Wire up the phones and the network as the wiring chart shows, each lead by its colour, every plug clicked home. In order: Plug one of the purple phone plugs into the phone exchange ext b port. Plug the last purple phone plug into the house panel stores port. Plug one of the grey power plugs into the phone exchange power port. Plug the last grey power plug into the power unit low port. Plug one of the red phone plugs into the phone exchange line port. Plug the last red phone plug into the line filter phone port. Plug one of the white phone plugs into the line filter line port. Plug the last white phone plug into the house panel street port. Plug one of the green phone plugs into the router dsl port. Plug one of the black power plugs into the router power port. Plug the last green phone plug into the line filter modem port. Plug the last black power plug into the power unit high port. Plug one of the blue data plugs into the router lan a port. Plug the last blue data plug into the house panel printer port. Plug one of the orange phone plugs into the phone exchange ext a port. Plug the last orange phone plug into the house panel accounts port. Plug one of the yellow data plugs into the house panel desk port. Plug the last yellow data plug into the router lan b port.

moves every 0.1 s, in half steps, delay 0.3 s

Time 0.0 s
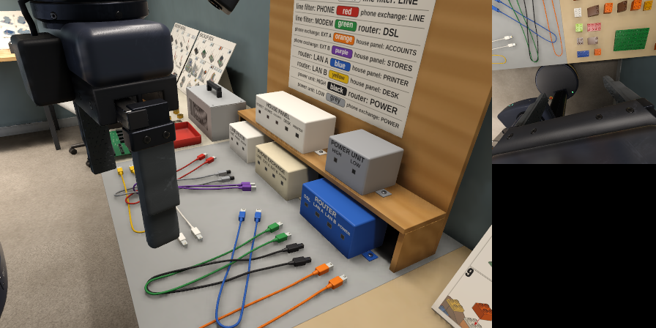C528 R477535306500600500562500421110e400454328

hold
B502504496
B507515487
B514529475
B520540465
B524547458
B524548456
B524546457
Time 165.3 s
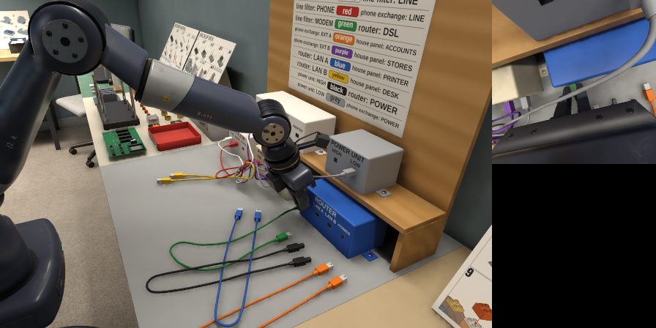C528 R532607406537591519545500411013e438515381

hold
hold
R496496499500500500512
hold
hold
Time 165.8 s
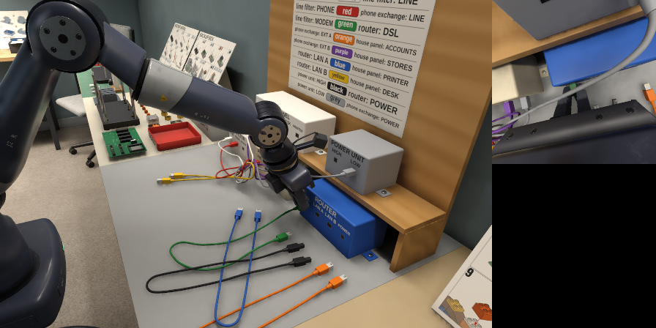C528 R532607406539590519545500411013e438514380

hold
R497496497
R491480495
R484458491
R473434486
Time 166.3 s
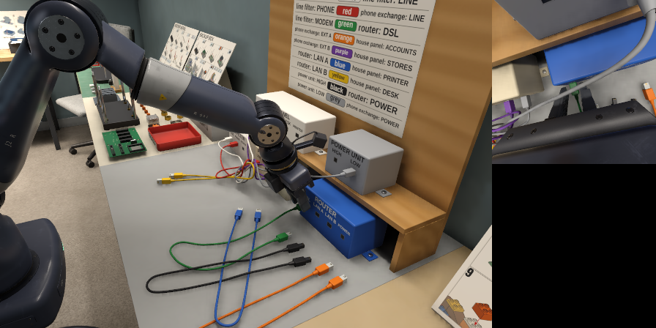C528 R532606406539590519545500411025e437514380

R466414481
R461404478
R465410471500502500491
R483438445499508502500
R502466415498514506486
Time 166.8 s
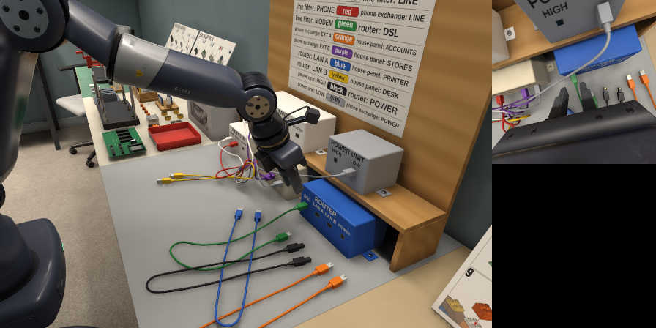C528 R526590402539590520545500411025e429507378

R519490401498518508500
R523512402498518506493
R521542416498516506500
R513568443499510504500
R507586471498506501500
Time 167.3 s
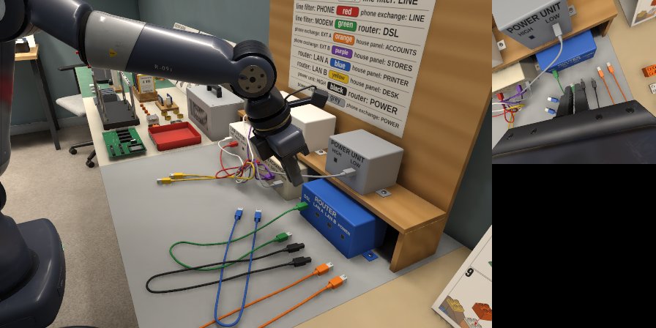C528 R525579383537592514534501406002e422502372

R501586490
R498568499
R498542501
R498520501
hold
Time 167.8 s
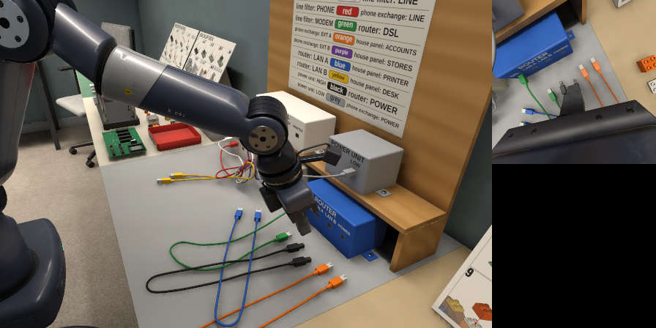C528 R528599372536593511528500404000e431508368

hold
R498500499
R496510499
R494522498502498501500
R494530498
R496532499500498500500
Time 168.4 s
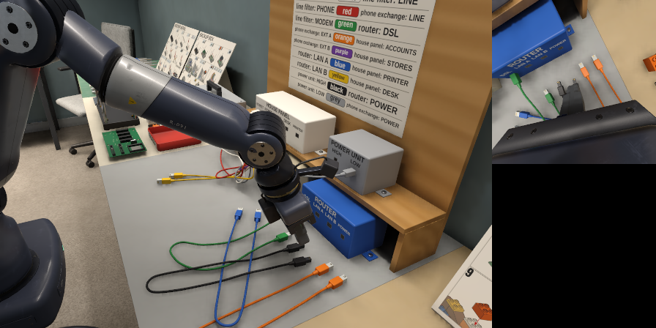C528 R528603373536593511528500404000e433509368

R496528499
R496522499501498498524
R498510499
R498502499500500500500
hold
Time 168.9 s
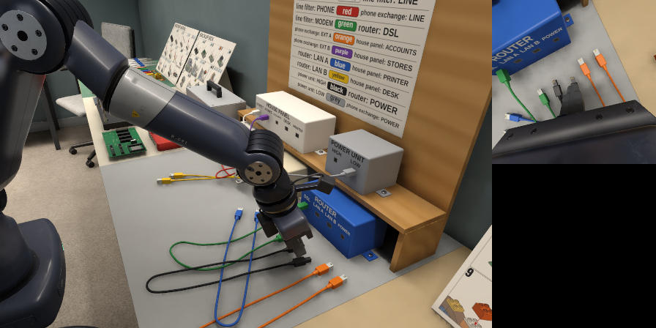C528 R527611372536593512529501404000e436512367

hold
hold
hold
R500506500
R500512500
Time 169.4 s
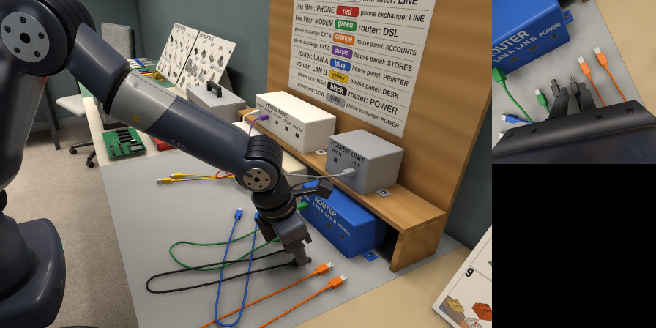C528 R527613372536593512530501405024e436512367

R498514499
R498510499
R498506499
hold
hold
R498498499500500500476
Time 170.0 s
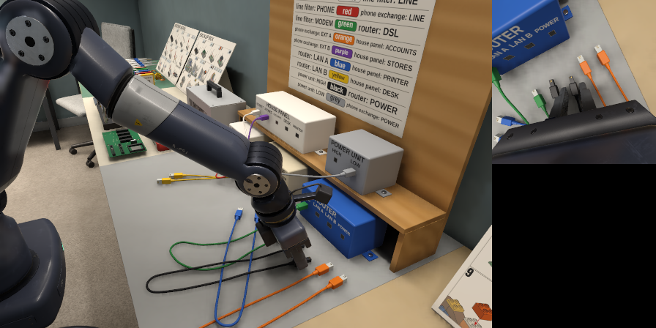C528 R527616372536593512530501404024e438513367

hold
hold
hold
hold
hold
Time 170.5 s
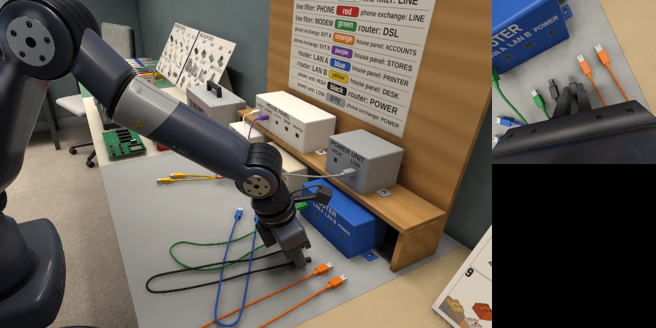C528 R527616372536593512530501404013e438513367

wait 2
R500478500
R500456500
R498438499
R498426499
R498420499
R498420499
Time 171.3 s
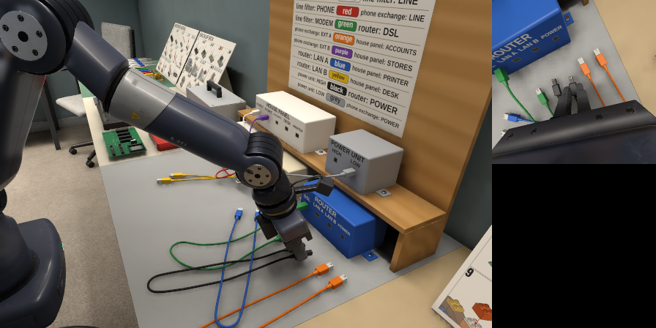C528 R527610372536593512530501405013e436512367

R499420498500498500500
R497424495501494498500
R497454491502484494500
R497492489502476492500
R509528497502482494500
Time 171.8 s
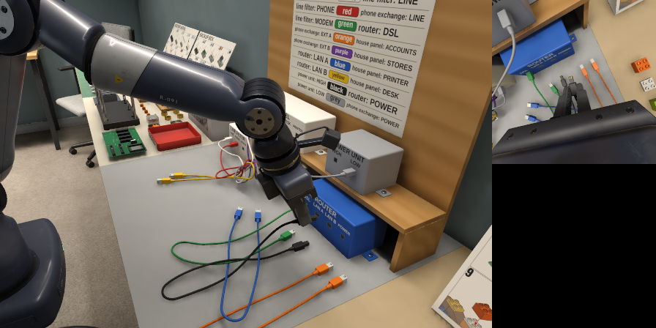C528 R526588372536592512531501405013e428506367

R521548506501492498500
R528556512
R527552514
R527552514
R526550512
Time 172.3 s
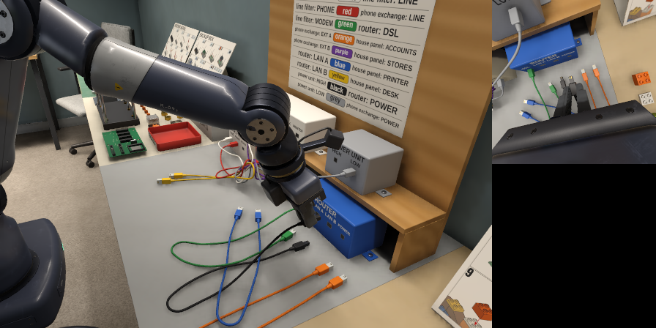C528 R529592372537591518543500410013e429506365

R522544511
R518532510
R509516505
hold
R498498499
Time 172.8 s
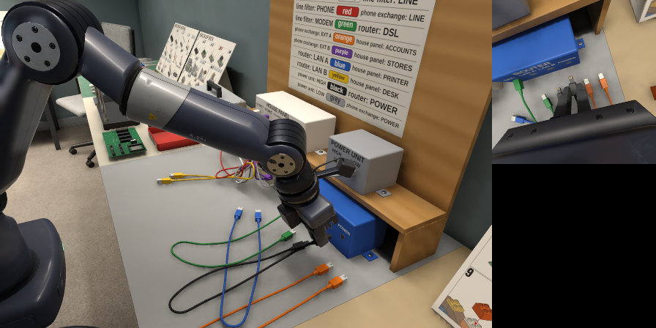C528 R537606375537591518543500410013e440516367

hold
hold
R502498501501498498500
R508498500
R510498501
R508500500
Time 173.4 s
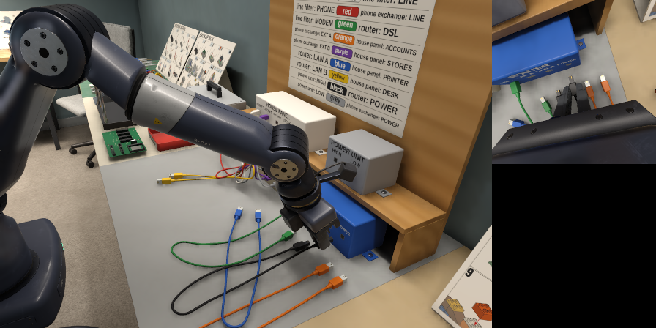C528 R538607376538591519544500410013e441516367

R508500502
R510498503501498498500
R509498505
R507498504
R507498504
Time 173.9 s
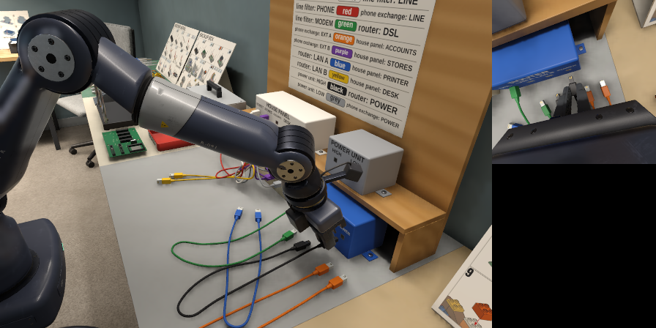C528 R541607376538590519545500411013e443518367

R507498504
R507498504
R507498504
R509498505
R509498505
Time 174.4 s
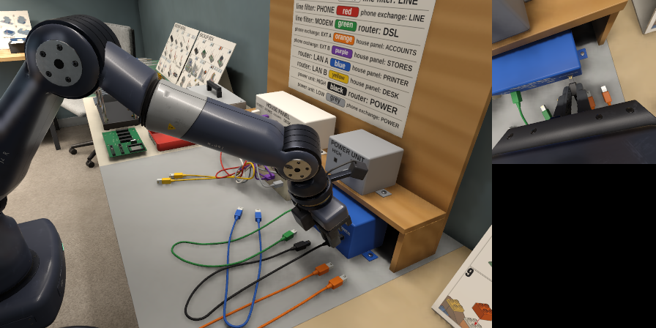C528 R543607377539590519545500411013e444519367

R511498505
R515498506
R515498506
R517498507
R518498510
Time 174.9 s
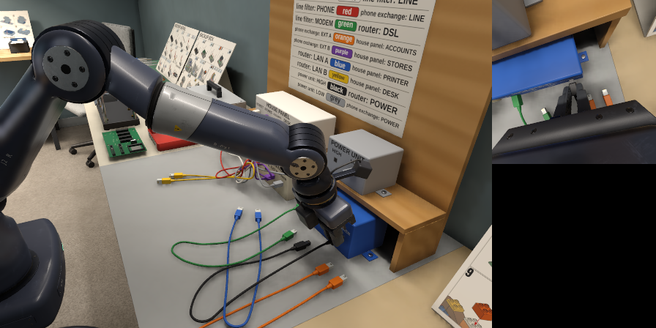C528 R545607378537591519545500411013e446521368

R522498511
hold
hold
hold
hold
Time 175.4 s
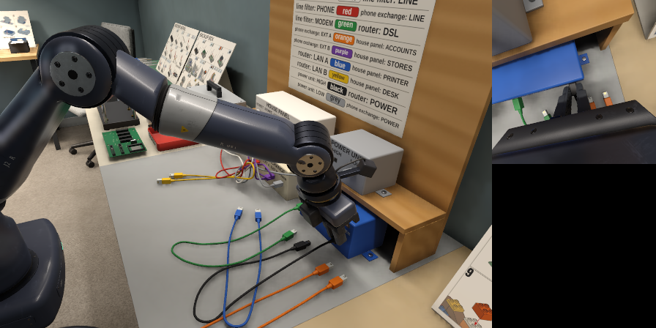C528 R546607379536591519545500411013e447523368

R511498505
R506498502
R502498501
R498498499
R496498499
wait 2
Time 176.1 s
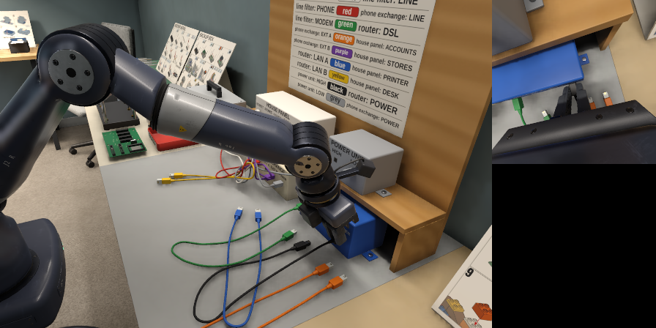C528 R546607379538590519545500411013e446522368

R496498499500500500512
hold
hold
hold
R498494499
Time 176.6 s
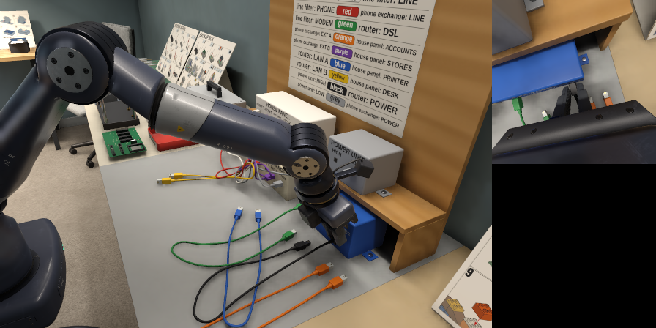C528 R546607379538590519545500411020e446522368

R491480495
R484460491
R474438488
R467418484
R463410483
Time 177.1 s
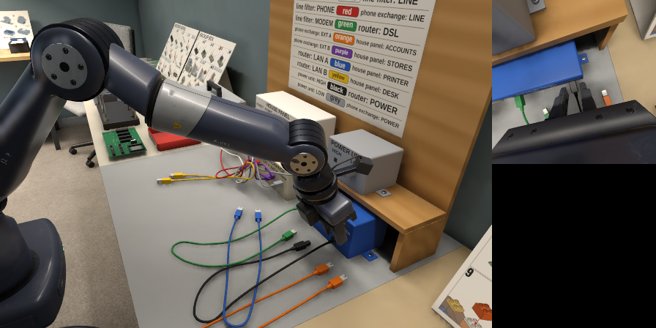C528 R544604378538590519545500411025e445520368

R461412491499498502491
R456426516499488504500
R453448546499478504484
R454478570498470506500
R459508575496470507493
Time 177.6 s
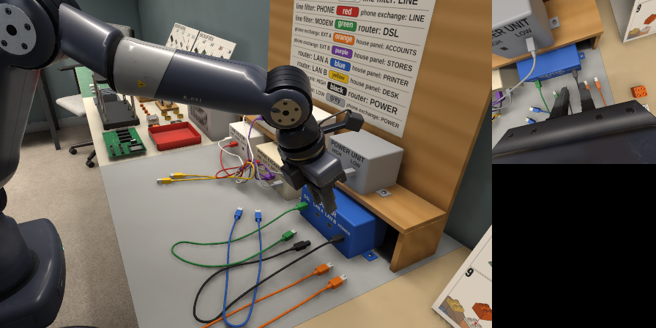C528 R535582375538590520546500411018e434510367

R471550554496478505500
R486580527499488502500
R493592508
R498584501
R498564499
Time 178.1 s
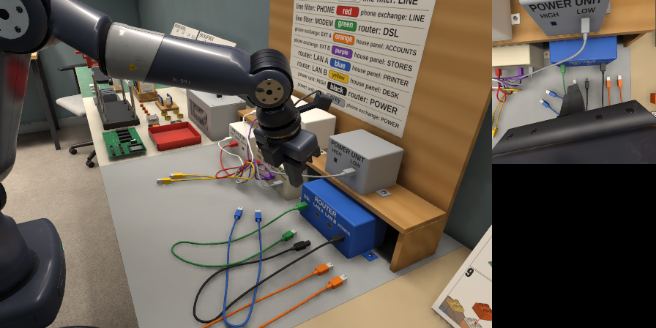C528 R525585391529593525565500424000e428506372

R498542499
R499518498
R498504499
hold
hold
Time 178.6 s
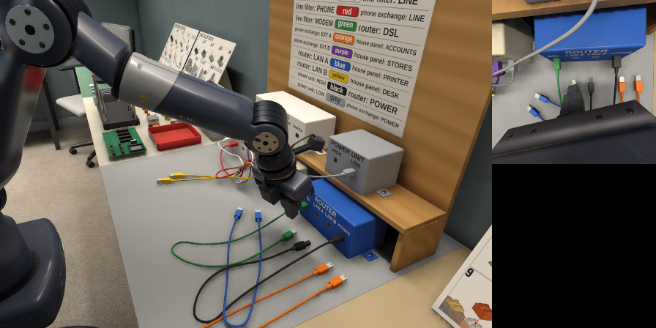C528 R525603392528593525566500425000e434510372

R497510497500498500500
R493522496
R490530497500498500500
R492532498500496500500
R496530499
R498522499500500500525
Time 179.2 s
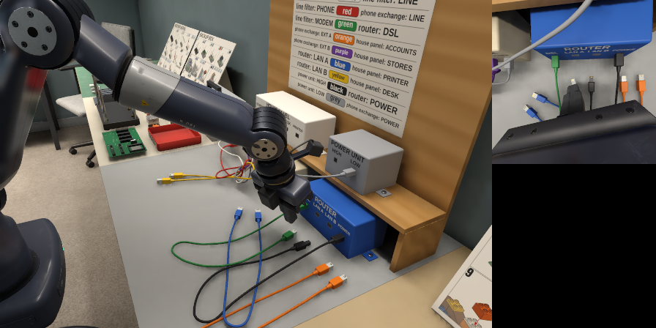C528 R524606391528593525567500425000e435511372

R498510499
hold
hold
hold
hold
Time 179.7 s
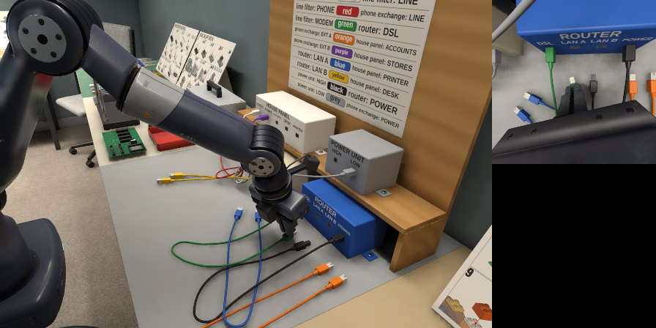C528 R523613391528593526568500426014e437513372

R498500499
R498506499
R498512499
R498514499
R498510499
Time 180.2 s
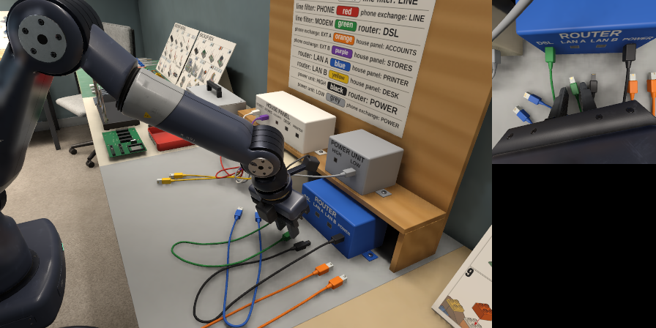C528 R523613391528593526568500426025e437513372

hold
R500500500
R500500500500500500475
hold
R498498499
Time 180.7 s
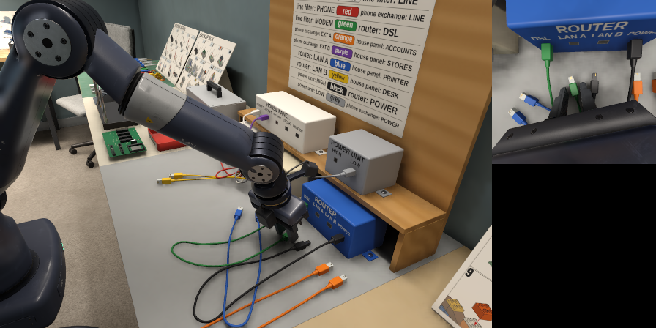C528 R523616391527593526568501426025e439514372

hold
hold
hold
R498478499
R498456499
R499436498
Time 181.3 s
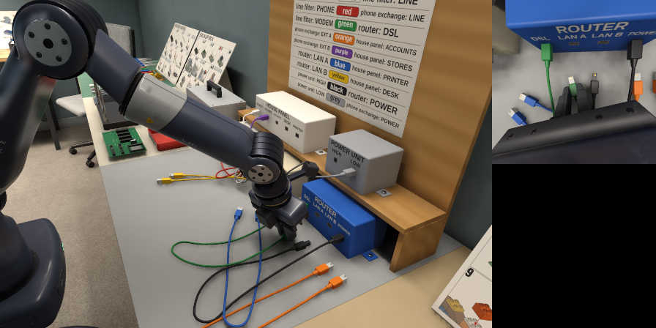C528 R523616391527593526568501426013e439514372

R499424498
R500416500
R499420502
R498420501
R494420505
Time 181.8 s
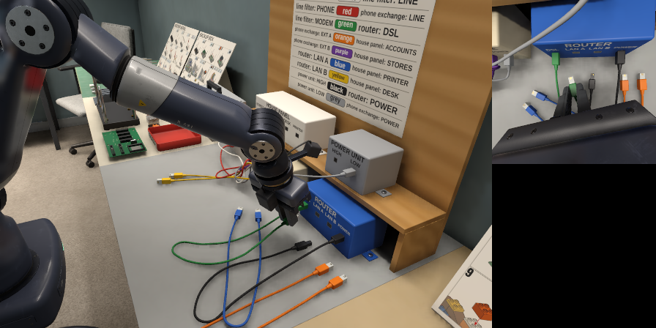C528 R523603391528593526568500426013e434510372

R481434528501502498500
R465450554501506498500
R452476576501508498500
R445496586502508499500
R442506589502508499500
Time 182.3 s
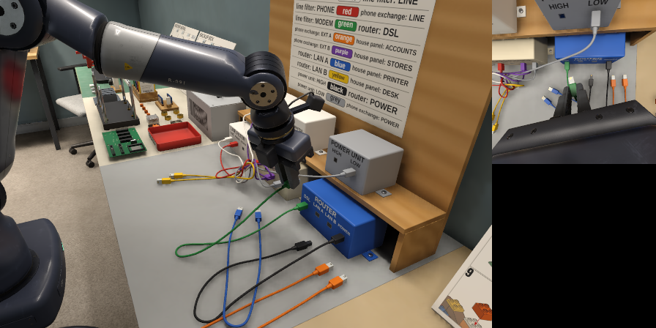C528 R521581395529592526567500425013e423503374

R443508587502510499500
R443508587502510499500
R442506589502508499500
R442504589503508497500
R445506588503508497500
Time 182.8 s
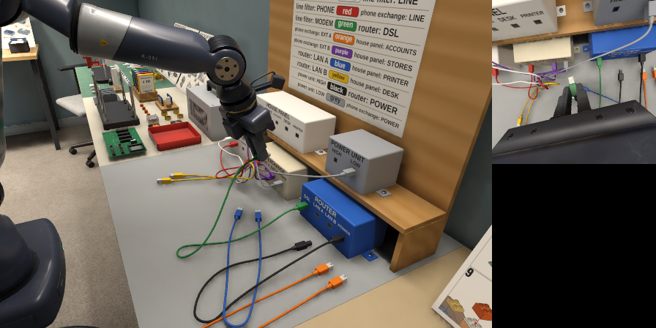C528 R506581419532592524560500420013e412498381

R445506588501508498500
R443508585501510498500
R447506580502508499500
R454504570502506499500
R463502556502506499500
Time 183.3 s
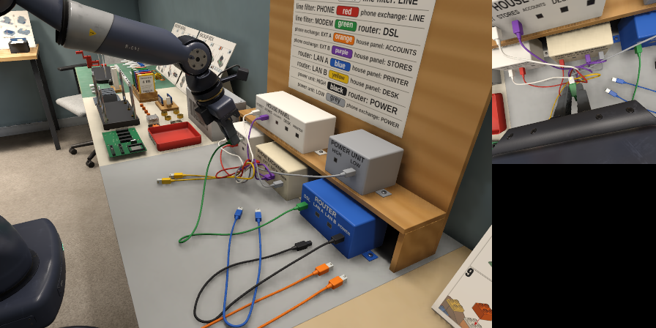C528 R491583441536591523554500416013e406497387

R471500541502506499500
R477498537
R477500535500502500500
R481504534501504498500
R486512533
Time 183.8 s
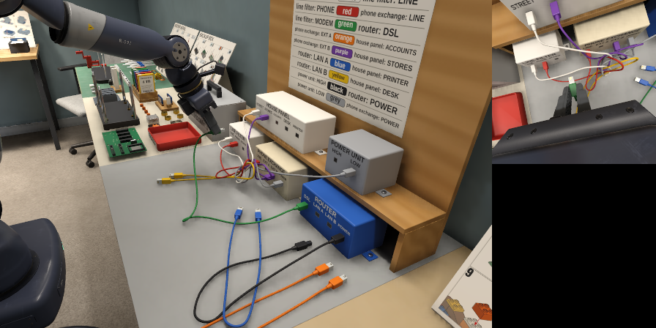C528 R480584458539590521548500412013e402497393

R496520528500502500500
R508528521500502500500
R515532513
R518532510
R519530508
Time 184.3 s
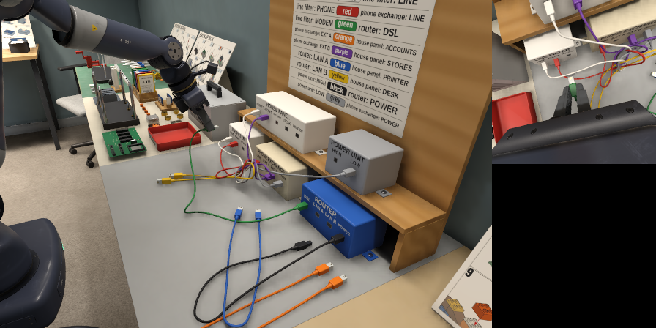C528 R476588468540589520545500411013e404500400

R519532508
R519532508
R519532506
R519532506
R519532508
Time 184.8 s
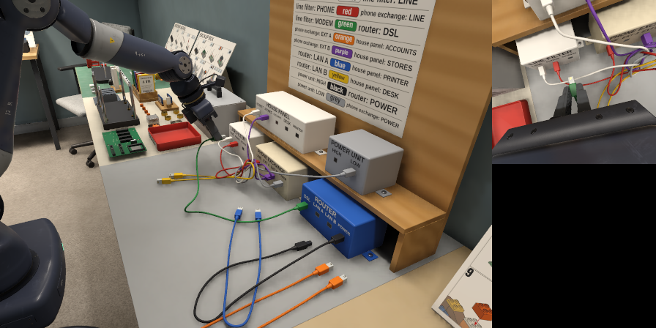C528 R481597472540589520545500411013e410505406

R517530507
R515526506
R508514502
hold
hold
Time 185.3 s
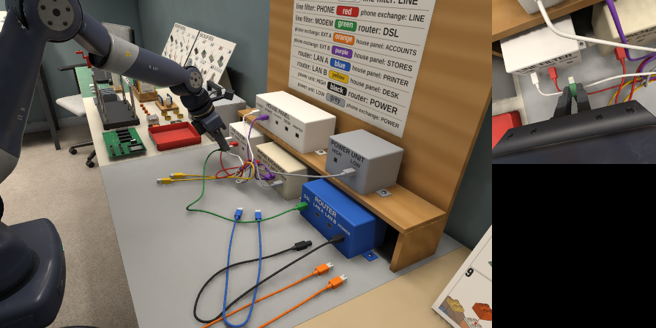C528 R486605474540589520545500411013e415509410

hold
hold
hold
hold
hold
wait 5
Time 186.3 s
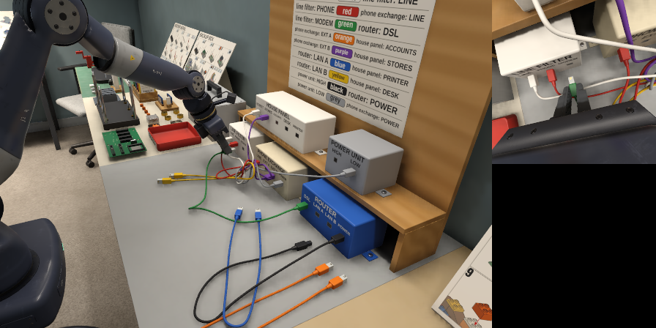C528 R487607475540589520545500411013e416510411

hold
hold
hold
hold
hold
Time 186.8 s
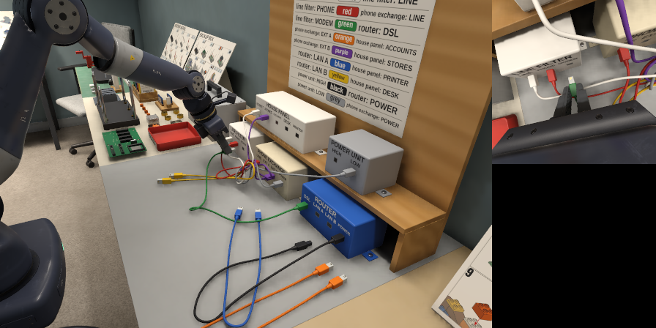C528 R487607475540589520545500411013e416510411

hold
R501498498
R504498499
R508498500
R510498501
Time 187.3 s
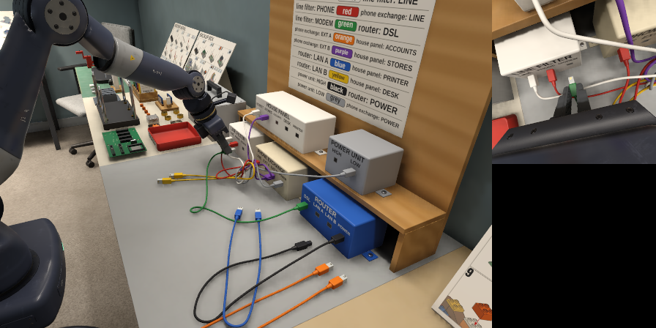C528 R487607475540589520545500411013e416510411

R511498499
R509500498
R508500500
R510498501
R510496501
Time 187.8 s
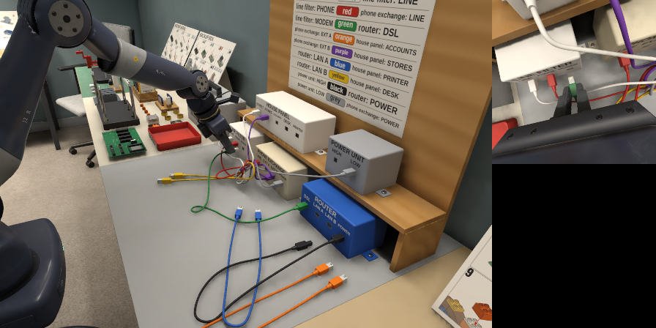C528 R490607475540589520545500411013e417511411

R510498503
R510498503
R510498503
R508498502
R508498502
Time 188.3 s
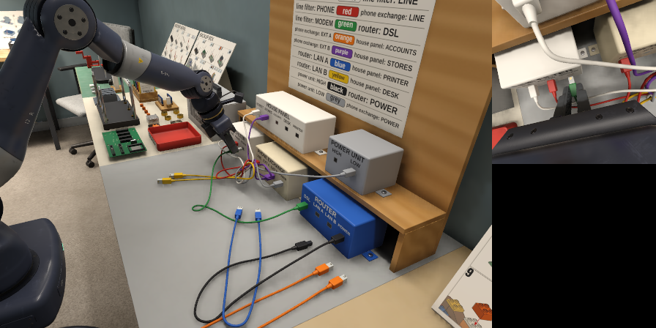C528 R492607476540589520545500411013e419513412

R510498503
R511498505
R513498506
R513498506
R515498506
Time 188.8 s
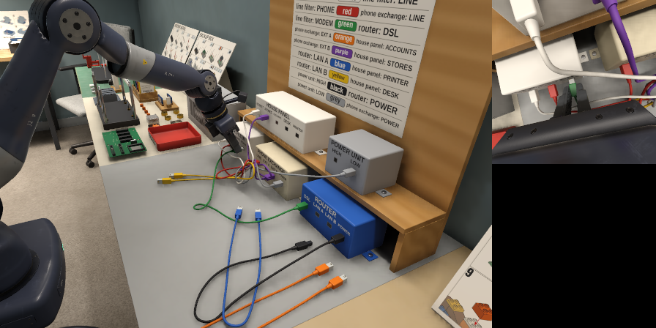C528 R495607477540590520545500411013e420514413

R519498508
R518498510
R515498506
hold
hold
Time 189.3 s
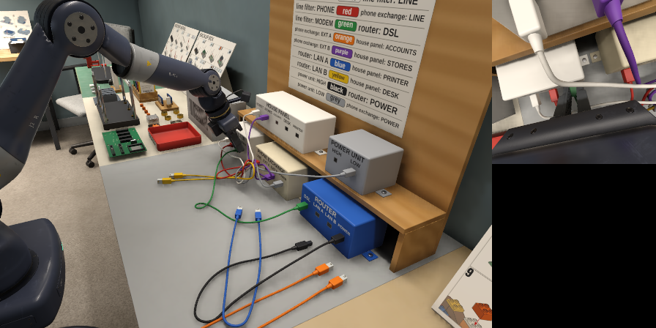C528 R496607478539590519545500411013e422516414

hold
R511498505
R507498504
R504498501
R500498500
R497498497
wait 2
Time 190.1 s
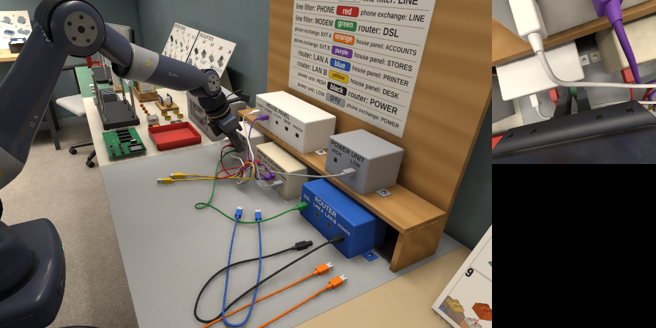C528 R496607478540590520545500411013e421515414

R497498497500500500512
hold
hold
hold
R499496498
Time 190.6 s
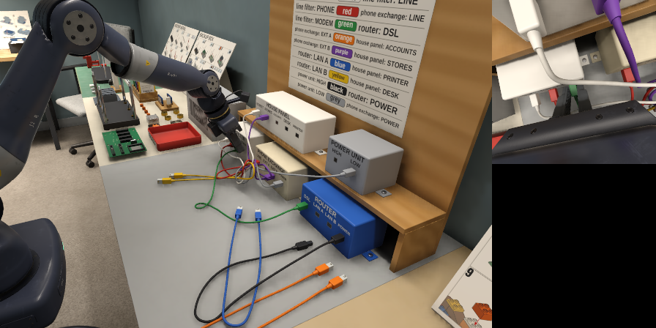C528 R496607478540589520545500411024e421515413

R493480496
R484460491
R473434486
R465414479
R459402475
R463404470500500500497
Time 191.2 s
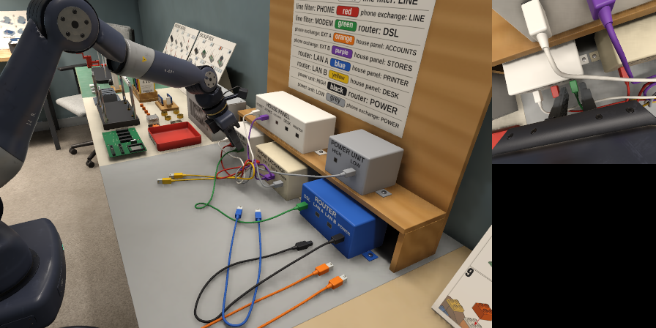C528 R494603477540589520545500411025e419513412

R491430447499502502500
R521458421499502502497
R541480404499502502500
R549490400499504502497
R550496402499504504500
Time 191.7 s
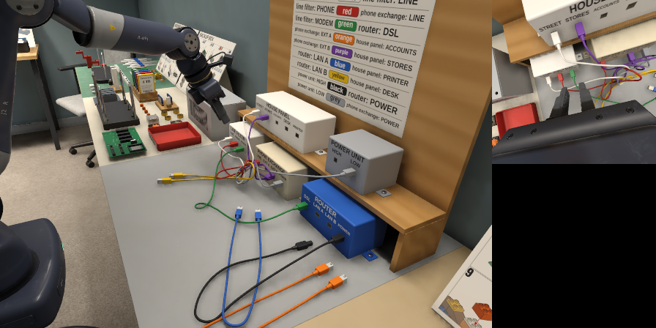C528 R487580466540589520544500410019e407500397

R550496402497502503497
R551498400498502501500
R551498400499504502497
R551496400499504502500
R550496402498504501500
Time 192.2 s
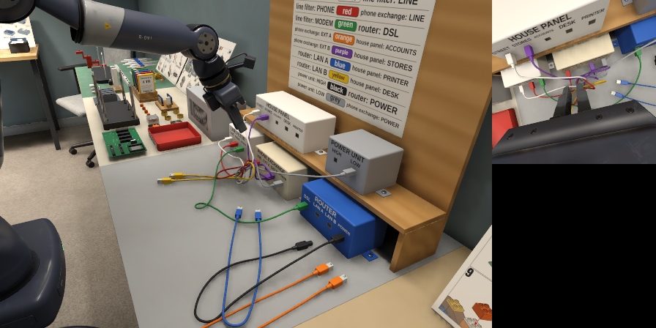C528 R499578443538590519543500409013e410499389

R550498402498504501500
R548498402499502502497
R551496400499502502500
R550498402497504503495
R549500404
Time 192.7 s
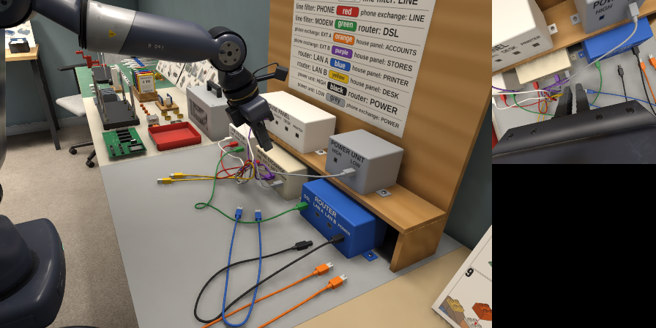C528 R513577416537591516540500408010e416500381

R547506405499504502500
R534538427
R521574456
R510592480
R502594494
